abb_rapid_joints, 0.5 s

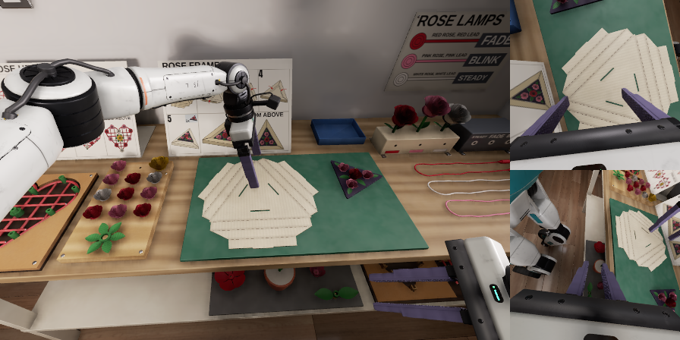R joints 5 66 -12 137 88 -69 -57, 326 -161 855, 13 60 -79, 95 15 28, 32. L joints 92 18 -106 52 -69 72 -50, 615 126 822, 2 -20 -98, -98 -17 2, 128. Torso joints 301. Base. Head 13 44. Camera 150 19 1273, 70 16 -70, 23 -97 0
T_ROB_R: MoveAbsJ [5.5,66.4,-12.4,136.9,87.8,-69.4,-57.0], vmax, fine, tool0;
T_ROB_R: g_MoveTo 32.0;
T_ROB_L: MoveAbsJ [91.8,18.3,-105.9,52.2,-69.4,72.0,-49.9], vmax, fine, tool0;
T_ROB_L: g_MoveTo 128.0;
Set_torso [300.8];
Set_base [0.0,0.0,0.0];
Set_head [13.1,44.3];

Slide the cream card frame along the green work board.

T_ROB_R: MoveAbsJ [2.4,54.9,-22.9,136.5,80.5,-60.5,-83.4], vmax, fine, tool0;
T_ROB_L: MoveAbsJ [91.5,19.1,-106.2,53.7,-70.0,70.1,-47.3], vmax, fine, tool0;
Set_base [-0.2,0.0,0.0];
